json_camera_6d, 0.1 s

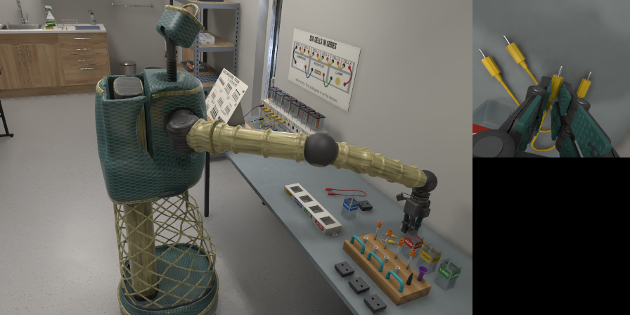R 711 298 1478, -4 90 44, 90 -16 41, 12. Base. Camera 957, 5 -88 -46
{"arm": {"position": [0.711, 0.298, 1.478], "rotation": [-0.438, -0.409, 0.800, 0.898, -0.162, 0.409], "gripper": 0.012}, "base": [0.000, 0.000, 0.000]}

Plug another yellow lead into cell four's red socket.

{"arm": {"position": [0.712, 0.260, 1.458], "rotation": [-0.438, -0.422, 0.794, 0.898, -0.162, 0.409], "gripper": 0.000}, "base": [0.000, 0.000, 0.000]}
